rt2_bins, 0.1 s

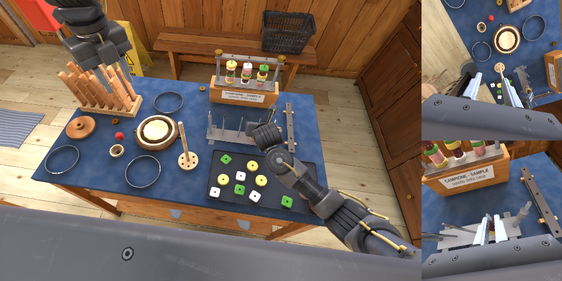R 611 -124 108, 72 -2 -70, -3 -100 0, 13. L 465 280 421, 0 0 -100, 78 -62 0, 44. Base. Head 7 58. Camera 117 9 757, 53 6 -85, 12 -99 0

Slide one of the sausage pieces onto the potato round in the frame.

0 124 128 132 128 128 128 225 128 128 128 128 128 128 152 128 128 128 128 128
